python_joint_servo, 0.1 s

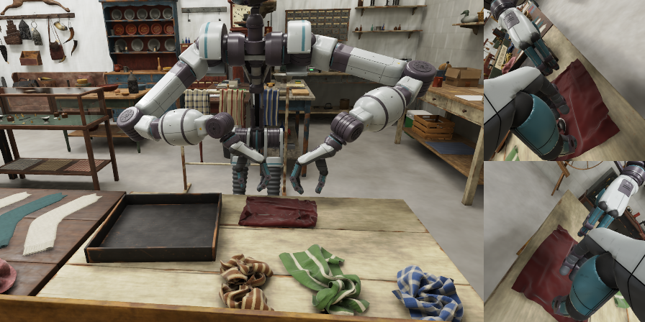R joints 54 41 -65 123 55 -60 -23, 489 20 883, 20 0 -98, 2 100 0, 40, tips 21 27 153, 30 88 155, 6 88 154. L joints 66 71 -77 120 88 -41 -55, 506 229 887, 22 0 -98, 0 100 0, 41, tips 22 -27 153, 30 -88 155, 6 -88 155. Torso joints 533. Base. Camera 1575 115 1402, -93 -11 -36, -11 99 -2
right.servo_j([0.940, 0.712, -1.131, 2.140, 0.967, -1.056, -0.407])
right.gripper.move(0.040)
right.move_thumb(0.021, 0.027, 0.153)
right.move_index(0.030, 0.088, 0.155)
right.move_middle(0.006, 0.088, 0.154)
left.servo_j([1.152, 1.237, -1.352, 2.099, 1.540, -0.722, -0.962])
left.gripper.move(0.041)
left.move_thumb(0.022, -0.027, 0.153)
left.move_index(0.030, -0.088, 0.155)
left.move_middle(0.006, -0.088, 0.155)
torso.move(0.533)
base.move(0.000, 0.000, 0.000)

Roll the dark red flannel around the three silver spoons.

right.servo_j([0.952, 0.702, -1.127, 2.120, 1.075, -1.102, -0.383])
left.servo_j([1.163, 1.222, -1.346, 2.063, 1.651, -0.818, -0.976])
left.move_thumb(0.021, -0.027, 0.153)
left.move_middle(0.006, -0.089, 0.154)
